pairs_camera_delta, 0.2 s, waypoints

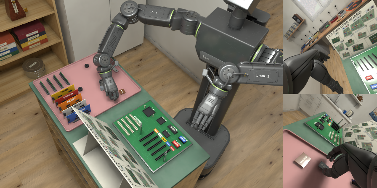R -147 6 1481, -4 63 78, 47 70 -54, 28, tips 13 19 104, 20 59 105, 5 60 105, -8 34 55, -18 33 51. L 225 88 1062, -4 63 78, 61 -60 52, 81, tips 13 10 103, 18 -89 104, 3 -90 105, -11 -90 102, -24 -88 86. Base. Camera 1202, 4 -63 -78

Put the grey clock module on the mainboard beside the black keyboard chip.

R: position x=-3 y=-2 z=+3 rotation rx=+0.3 ry=-0.7 rz=-0.3 grip=+1 thumb thumb_x=+0 thumb_y=+0 thumb_z=+0 index index_x=+0 index_y=+0 index_z=+0 middle middle_x=+0 middle_y=+1 middle_z=+0 ring ring_x=+0 ring_y=+0 ring_z=+0 little little_x=+0 little_y=+0 little_z=-1 | L: position x=+1 y=+0 z=+0 rotation rx=+0.0 ry=+0.0 rz=+0.0 | base forward=+0 left=+1 turn_left=+0.0
